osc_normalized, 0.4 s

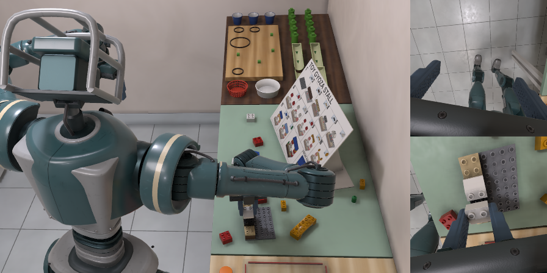R 323 -298 84, 0 -1 -100, 41 -91 1, 31. L 428 213 353, 0 0 -100, 0 -100 0, 110. Base. Camera -623 -616 1257, 69 32 -65, 38 -92 -6

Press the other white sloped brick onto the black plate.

[0.003, -0.007, -0.121, 0.022, -0.001, 0.000, 1.00, 0.000, 0.000, 0.000, 0.000, 0.000, 0.000, -1.00, 0.000, 0.000, 0.000]
